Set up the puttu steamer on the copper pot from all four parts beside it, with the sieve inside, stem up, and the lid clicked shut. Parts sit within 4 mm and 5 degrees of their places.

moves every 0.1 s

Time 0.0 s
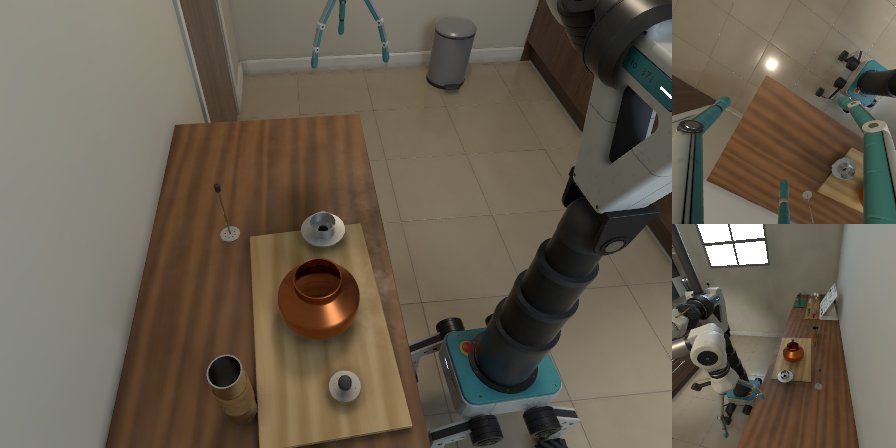C550 R506639504500600500514500401175t500404700i583548700m417548700e592580532

R501498499
B500505500
B500518500
B500534500
B500543500
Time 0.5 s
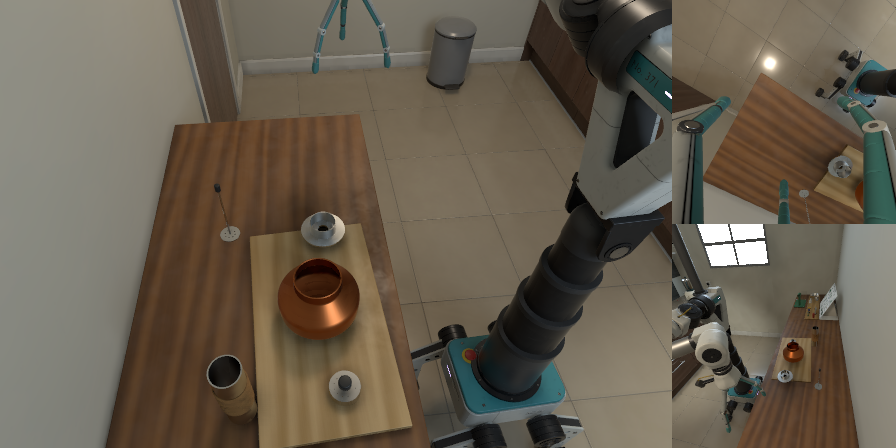C550 R507640497500600499514499401175t500404700i583548700m417548700e593580525

B500542501
R502496493 B500531501
B500514500
hold
hold
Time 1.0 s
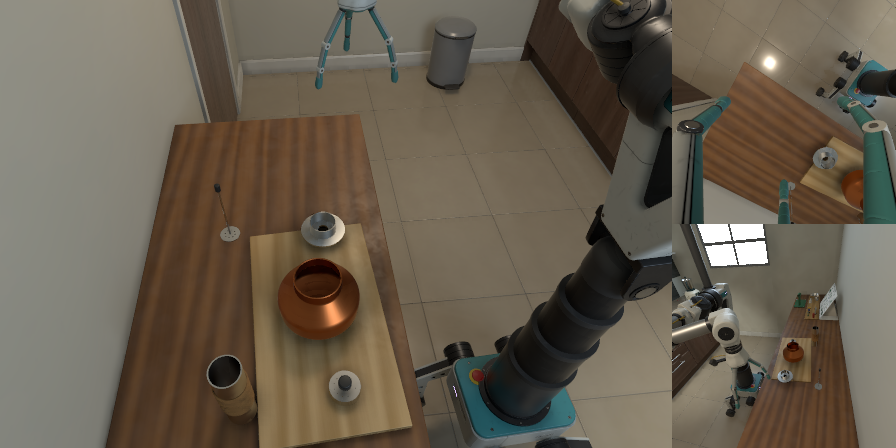C550 R509637481500600501515501401175t500404700i583548700m417548700e596580512

hold
hold
hold
hold
hold
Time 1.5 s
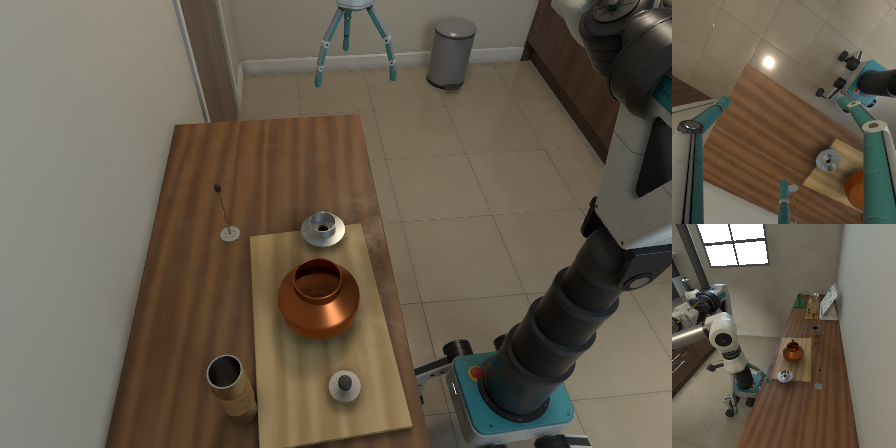C550 R509639485500600500515500401175t500404700i583548700m417548700e595580513

hold
hold
hold
R500502496t500503500i498499500m502499500 B500500500
R499505491t500508500i493496500m507496500
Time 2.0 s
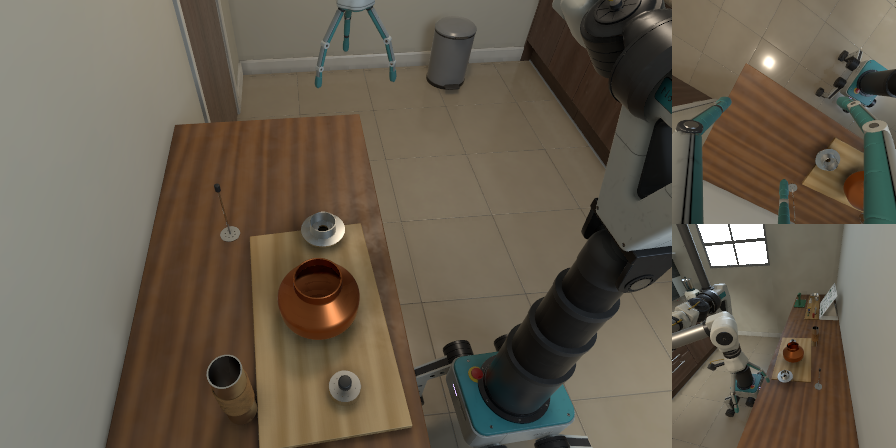C550 R509639484500600500515500401175t500406700i582547700m418547700e595580512

R497512481t500512500i490494500m510494500
R495518473t500511500i490495500m510495500
R494522468t500511500i491495500m509495500
R493523466t500511500i491495500m509495500
R492523465t500511500i491494500m509494500
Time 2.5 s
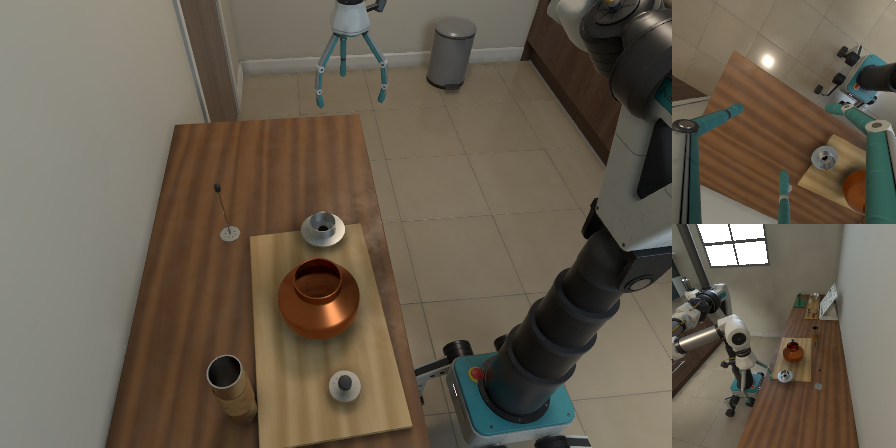C550 R506648472500600500515500401136t500426700i565538700m435538700e589585511

R492523464t500511500i491494500m509494500
R492522463t500511500i490494500m510494500
R493522463t500511500i490495500m510495500
R493521463t500511500i490495500m510495500
R492521463t500501500i499500500m501500500
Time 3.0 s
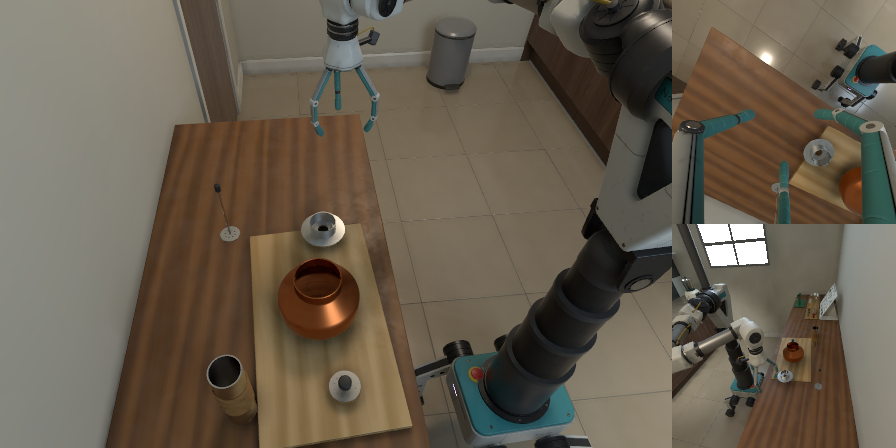C550 R503657459500600500515500401103t500443700i550529700m450529700e579595508

R492520463t500511499i486491499m514491499
R492519462t500502500i498499500m502499500
R492519462t500503500i497498500m503498500
R492518461
R492518462
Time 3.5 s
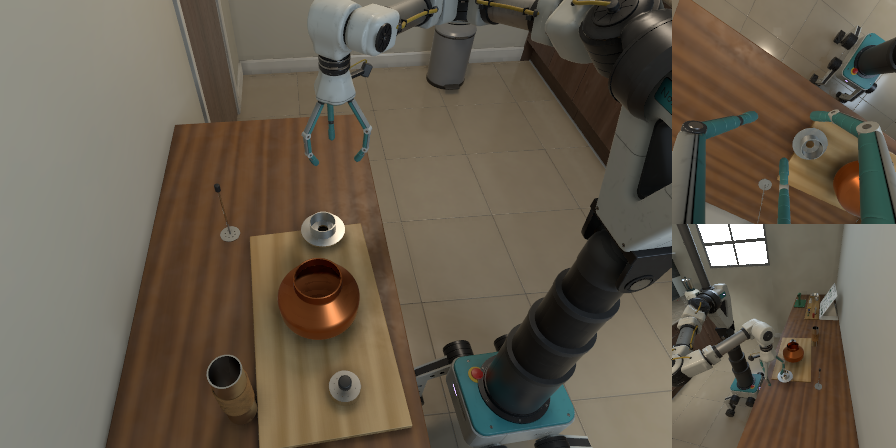C550 R499666442501600500515500401090t500448700i545526700m455526700e569606501

R492518462
R491518462
R492519462
R492520462
R492521463
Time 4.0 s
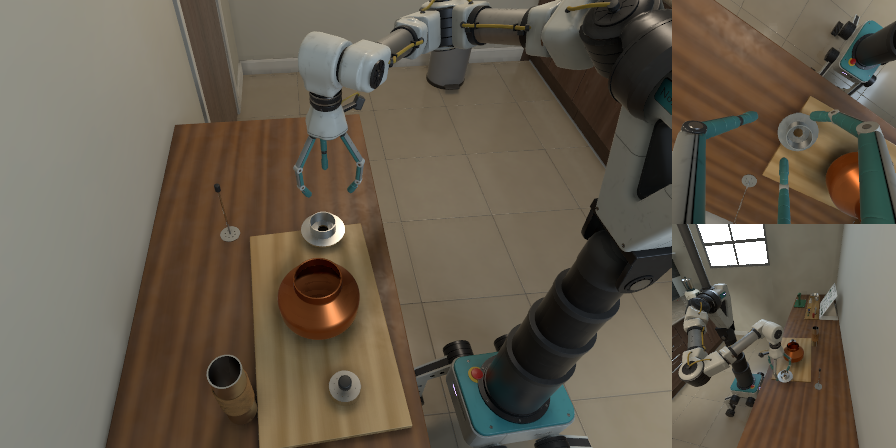C550 R495675426501600500515500401090t500448700i545526700m455526700e559617491

R492523465
R493524468
R496521476
R498516485
R500508493
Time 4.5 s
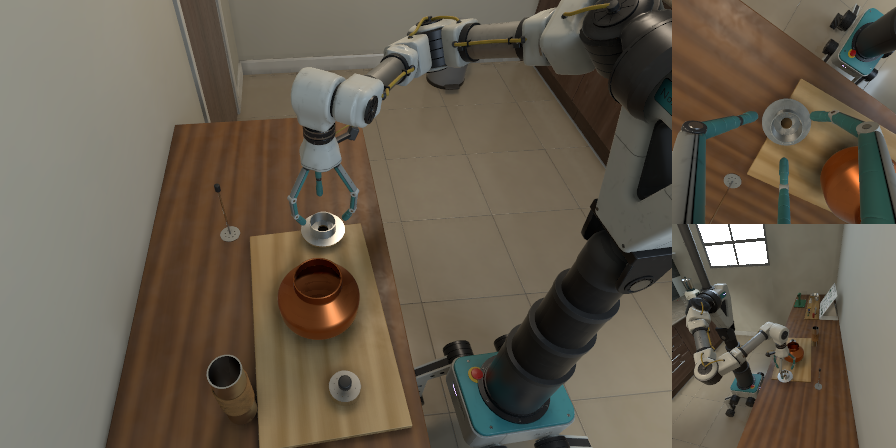C550 R492684416501600500515500401090t500448700i545526700m455526700e553624483

R501503497500500501500
hold
hold
R501499499
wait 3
R502498498
hold
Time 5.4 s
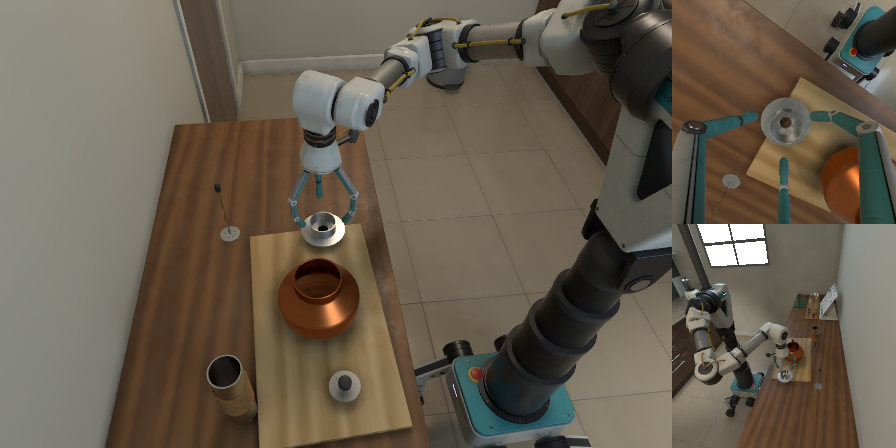C550 R492685415500600500515500401090t500448700i545526700m455526700e553625483

R502497498
hold
hold
hold
R501503499t500503500i498499500m502499500
R501508498t500505500i496498500m504498500
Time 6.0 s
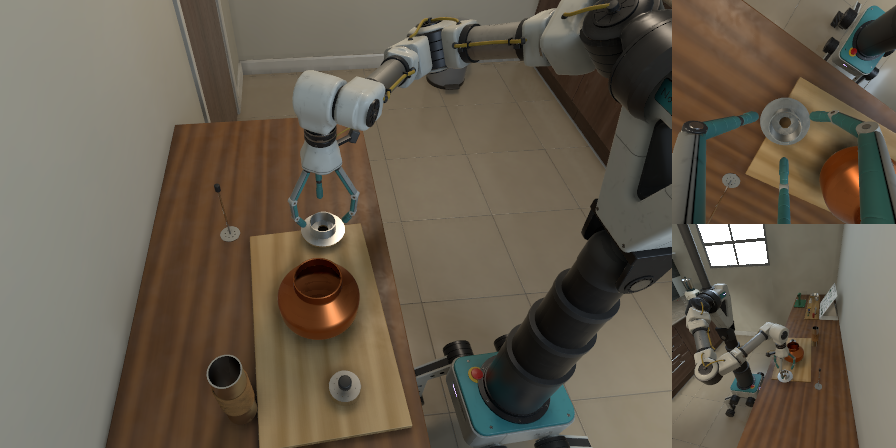C550 R492685415500600500515500401087t500450700i544525700m456525700e553625483

R501517498t500505500i496498500m504498500
R500524498t500505500i496497500m504498500e503505500
R501523498t500505500i496497500m504497500
R500517499t500505500i496497500m504497500
R501509499t500505500i495498500m504497500
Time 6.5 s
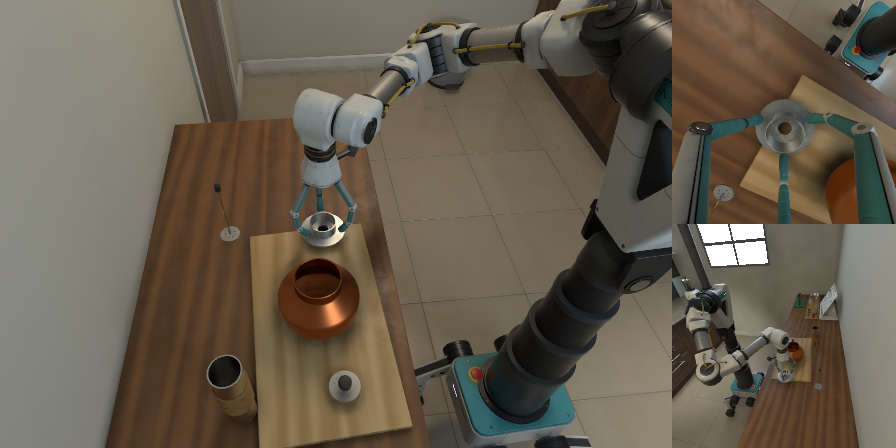C550 R492693415500600500515500401072t500459700i537521700m463521700e554627482

Rt500505500i495498500m505498500
Rt500505500i495498500m505498500
Rt500505500i495497500m505498500
Rt500505500i495497500m505497500
Rt500505500i495497500m505497500
